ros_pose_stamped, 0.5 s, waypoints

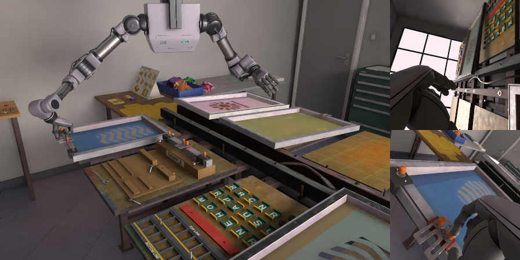R 212 -614 58, -1 0 -100, -64 77 1, 8, tips 15 30 109, 22 63 111, 5 43 74, -11 40 66, -27 37 59. L 427 412 282, 42 53 -74, -90 36 -26, 96, tips 15 12 123, 26 -105 124, 5 -106 125, -16 -106 122, -40 -102 103. Base. Camera 1779 -321 668, -90 23 -36, 25 97 0
right_pose: {position: {x: 0.2123, y: -0.6143, z: 0.0576}, orientation: {x: 0.340, y: -0.940, z: -0.003, w: 0.004}}
right_gripper: {position: 0.0080}
right_thumb: {thumb_x: 0.0152, thumb_y: 0.0304, thumb_z: 0.1085}
right_index: {index_x: 0.0223, index_y: 0.0634, index_z: 0.1114}
right_middle: {middle_x: 0.0050, middle_y: 0.0432, middle_z: 0.0742}
right_ring: {ring_x: -0.0113, ring_y: 0.0398, ring_z: 0.0659}
right_little: {little_x: -0.0270, little_y: 0.0374, little_z: 0.0592}
left_pose: {position: {x: 0.4274, y: 0.4120, z: 0.2816}, orientation: {x: -0.558, y: 0.746, z: 0.090, w: 0.351}}
left_gripper: {position: 0.0960}
left_thumb: {thumb_x: 0.0150, thumb_y: 0.0120, thumb_z: 0.1231}
left_index: {index_x: 0.0259, index_y: -0.1054, index_z: 0.1244}
left_middle: {middle_x: 0.0050, middle_y: -0.1062, middle_z: 0.1253}
left_ring: {ring_x: -0.0161, ring_y: -0.1063, ring_z: 0.1217}
left_little: {little_x: -0.0397, little_y: -0.1020, little_z: 0.1032}
base: {forward: 0.0000, left: 0.0000, turn_left: 0.000}

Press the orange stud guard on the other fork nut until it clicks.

right_pose: {position: {x: 0.2122, y: -0.6134, z: 0.0602}, orientation: {x: 0.339, y: -0.941, z: -0.002, w: 0.000}}
right_gripper: {position: 0.0128}
right_thumb: {thumb_x: 0.0154, thumb_y: 0.0297, thumb_z: 0.1085}
right_index: {index_x: 0.0224, index_y: 0.0725, index_z: 0.1157}
right_middle: {middle_x: 0.0050, middle_y: 0.0432, middle_z: 0.0743}
right_ring: {ring_x: -0.0113, ring_y: 0.0398, ring_z: 0.0660}
right_little: {little_x: -0.0274, little_y: 0.0378, little_z: 0.0588}
left_pose: {position: {x: 0.4269, y: 0.4133, z: 0.2820}, orientation: {x: -0.558, y: 0.746, z: 0.091, w: 0.351}}
